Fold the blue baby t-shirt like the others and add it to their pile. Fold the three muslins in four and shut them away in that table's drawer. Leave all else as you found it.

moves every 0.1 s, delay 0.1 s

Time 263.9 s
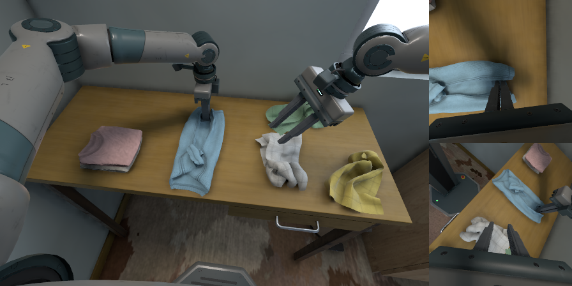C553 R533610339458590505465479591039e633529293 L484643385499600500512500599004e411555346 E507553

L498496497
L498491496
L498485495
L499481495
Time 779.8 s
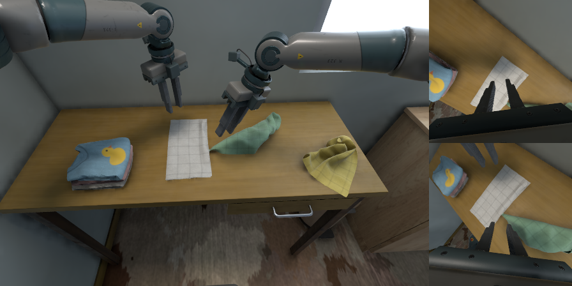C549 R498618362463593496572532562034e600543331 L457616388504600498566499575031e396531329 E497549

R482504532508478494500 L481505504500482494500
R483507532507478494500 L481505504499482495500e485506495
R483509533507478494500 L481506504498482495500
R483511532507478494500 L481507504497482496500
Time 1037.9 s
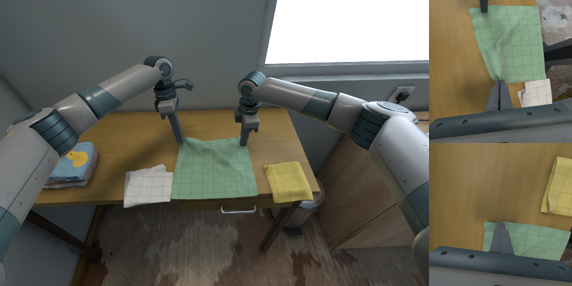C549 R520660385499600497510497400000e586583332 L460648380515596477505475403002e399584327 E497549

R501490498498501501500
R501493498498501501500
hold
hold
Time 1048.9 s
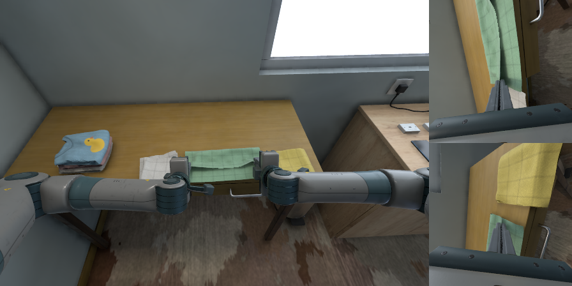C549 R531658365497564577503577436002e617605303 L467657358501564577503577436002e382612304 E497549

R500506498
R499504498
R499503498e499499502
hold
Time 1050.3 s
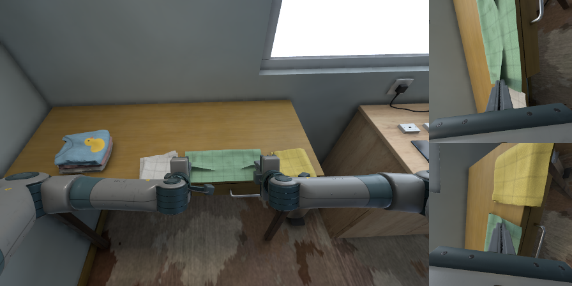C549 R531660362497563577503577437002e617605302 L468657358501564577503577436002e382612305 E497549

R501501489 L501499499
R501501491 L501499499
hold
hold
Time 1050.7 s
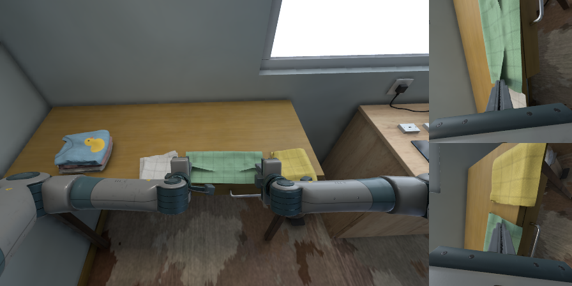C549 R532660359497563577503577437002e618606300 L468657358501564577503577436002e383612305 E497549

hold
hold
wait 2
R500498497500500500512 L500498498500500500512
R500495497500500500522 L500496498500500500522
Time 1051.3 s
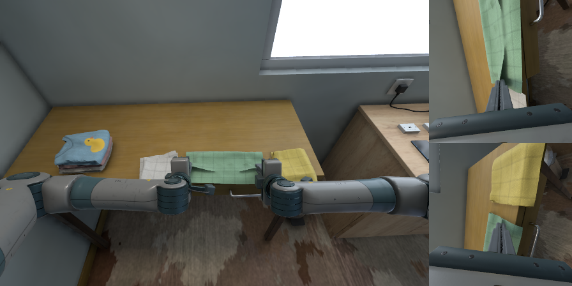C549 R532660359497563577503577437002e618606300 L468657358501564577503577436002e383612305 E497549

R500493495 L500495497
R500496493499500499506 L500494495500500500504
R500495491 L500494492
R500495487 L500495488e500499501
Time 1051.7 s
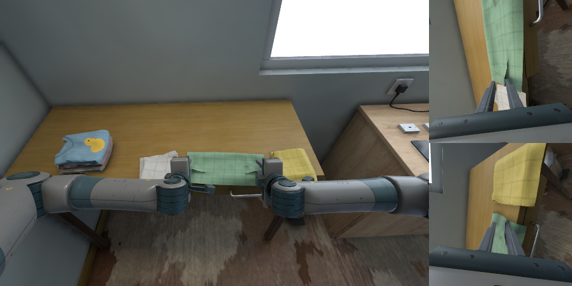C549 R532657357497563578503578437028e618606300 L468656357501564577503577436028e383612305 E497549

R500495482502500500500 L500496483
R501496478506500501500 L501496478
R502498475509500501500e503512486 L501495475
R502498473511500501506 L501492474499500500503
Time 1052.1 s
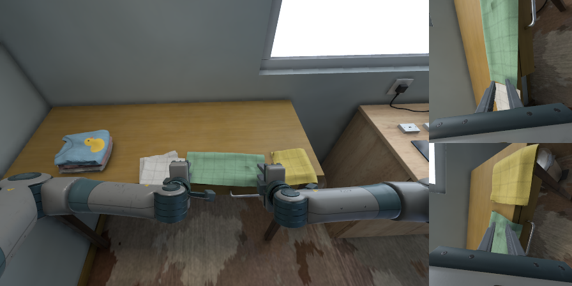C549 R532656352497560580503580440028e619607298 L468655351501564577503577436028e383613305 E497549

R502499472512500500500 L502486477496500500500
R502500473513500500500 L502482482493500500500
R502501481510500500500 L503483490492498499500
R501501489507500500500 L502487496493496498500
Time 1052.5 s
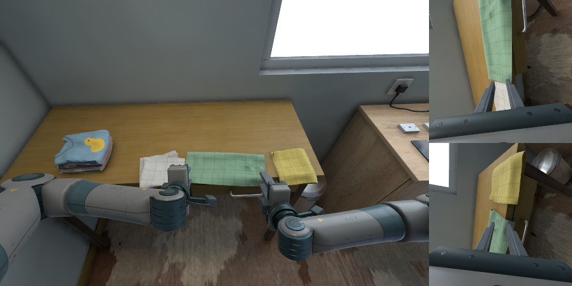C549 R533656343496549587503587451034e619613292 L469650345502568573503573432031e384614305 E497549

R501502495504500500500 L503489501492494497500
R500504496503500500503 L503489503491492496503
R501505496503500500500 L505487505490491494500
R501505495503500500500 L507486506489489494500e515493514
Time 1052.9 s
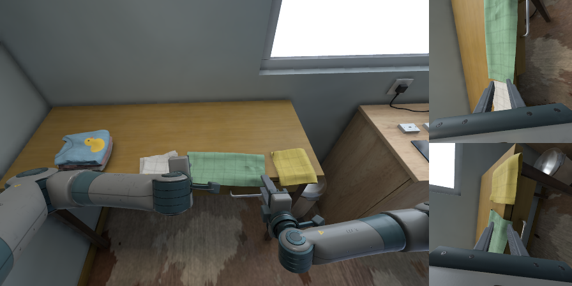C549 R534657341496544590503590456037e619616289 L470646345499575566511566426034e388612308 E497549

R501505495504500500500 L509487508488489493500e516487517
R501505496504500500500 L510488509487488493500e515480521
R500504498504500501500 L511490509487488493500e513477521
R500504498503500501503 L512492509487487493503e513476521
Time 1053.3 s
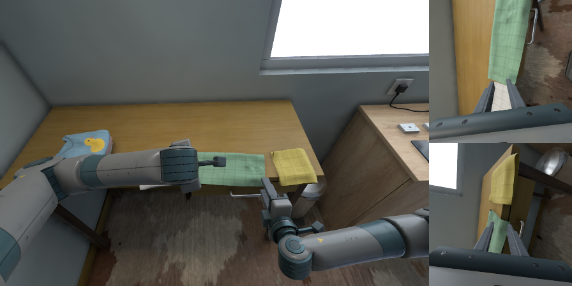C549 R534659340496540592503592460037e619618287 L473642348498584555526553420034e393609313 E497549

R500504498502500500500 L513494510489484493500e514474521
R500504499502500500500 L514495512490482493500e516471522
R500503499 L515496513491480493500e517470521
R500503500502500500500 L517497514491479493503e517469521
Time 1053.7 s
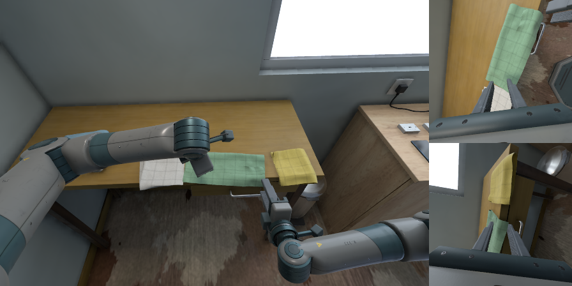C549 R534661339496538593502593462040e619619285 L478641352495590542546540420037e398600320 E497549

R501503500 L519497515491479493500e518468520
R501503500502500500503 L521497516491479492500e519467519
R500503500 L522497517491479492500e520468517
R500502500 L523497517491480492500e523475514
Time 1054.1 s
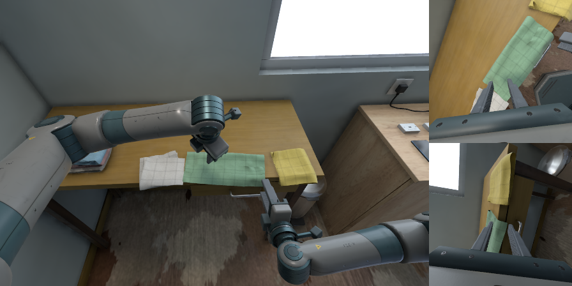C549 R535662340496536593502593464043e619619284 L485640357494595531567527431040e405589327 E497549

R500502500501500500500 L524497519491480493500
R500502501 L526498519491480493503
R500502501502500500500 L525498518492481493500
R499501501 L523499516493483494500
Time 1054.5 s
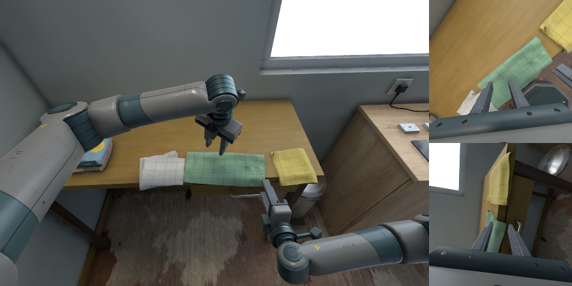C549 R535663340496535594502594465043e619620284 L493640364495598518584514448043e413583331 E497549

R499501501 L519499514495486495500
L515499511496490496500
L509499507498494497500
hold
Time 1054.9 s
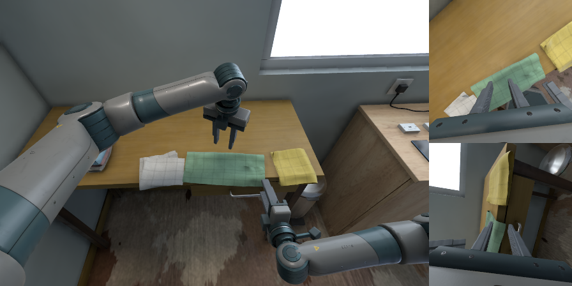C549 R535664341496534594502594466043e619620284 L500640369498599511592506461043e421584332 E497549

L500499500500499499500
hold
hold
hold
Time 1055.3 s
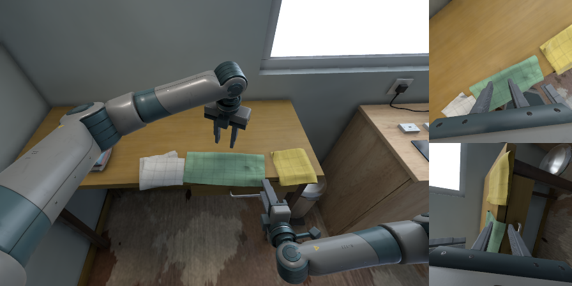C549 R535664341496534594502594466043e619620284 L501640370499599510593505462043e422584332 E497549

L507502497499497500497
L516505495498495500493
L526510493496491499500
L533514492495489499488
L535517492494487499500
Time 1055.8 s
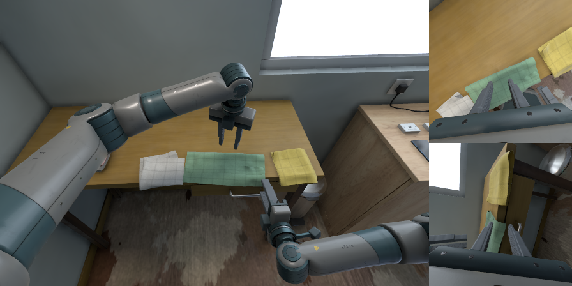C549 R535664341496534594502594466043e619620284 L505641369499600508594504467037e428585332 E497549

L535519491495486499497
L535519492496487499500
L534520493498488499497
L531521494499490499500e533507493
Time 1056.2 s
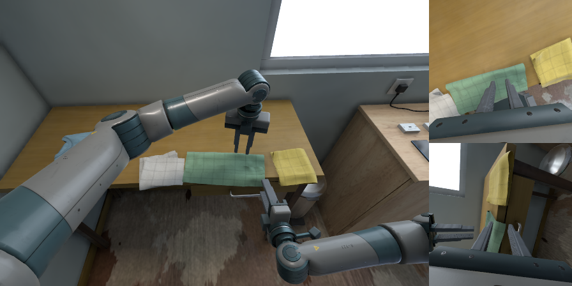C549 R535664341496534594502594466043e619620284 L517648366499600501598501482028e441589330 E497549

L527521495500491500500
L518520496501493500500
L510518497501495499500
L503514498501497499500
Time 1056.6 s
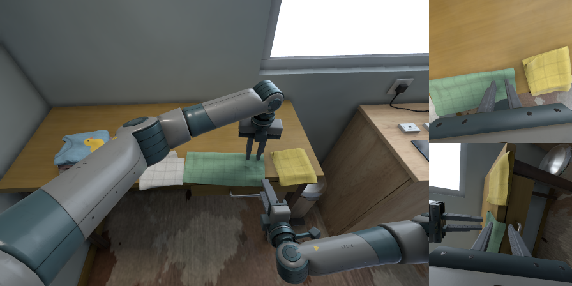C549 R535664341496534594502594466043e618620284 L527655365499600500600501493025e451591328 E497549

L500511499
L499508499
L499507499
L499505499
